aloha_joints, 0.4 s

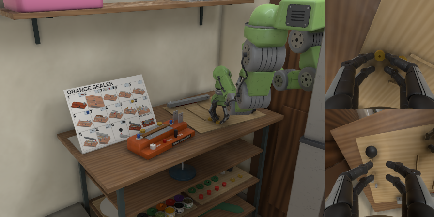R joints 25 -28 87 56 113 156 23, 422 -360 135, 0 0 -100, 43 90 0, 28, tips 18 -22 146, 18 22 146, -18 22 147, -18 -22 147. L joints -43 17 28 59 132 132 3, 448 -142 25, 0 0 -100, 99 15 -1, 21, tips 19 18 147, 18 -19 147, -18 -18 147, -18 18 147. Torso joints 704. Base. Camera -375 1157 716, 64 -67 -38, -72 -69 -1
[-0.743, 0.297, 0.494, 1.029, 2.309, 2.295, 0.057, 0.17, 0.019, 0.018, 0.147, 0.018, -0.019, 0.147, -0.018, -0.018, 0.147, -0.018, 0.018, 0.147, 0.443, -0.482, 1.527, 0.972, 1.979, 2.716, 0.406, 0.22, 0.018, -0.022, 0.146, 0.018, 0.022, 0.146, -0.018, 0.022, 0.147, -0.018, -0.022, 0.147, 0.704, 0.000, 0.000, 0.000]

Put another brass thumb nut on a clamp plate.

[-0.743, 0.297, 0.494, 1.029, 2.309, 2.295, 0.057, 0.18, 0.019, 0.019, 0.147, 0.018, -0.020, 0.147, -0.018, -0.011, 0.147, -0.018, 0.011, 0.147, 0.443, -0.482, 1.527, 0.972, 1.979, 2.716, 0.406, 0.22, 0.018, -0.022, 0.146, 0.018, 0.022, 0.146, -0.018, 0.023, 0.147, -0.018, -0.022, 0.147, 0.704, 0.000, 0.000, 0.000]
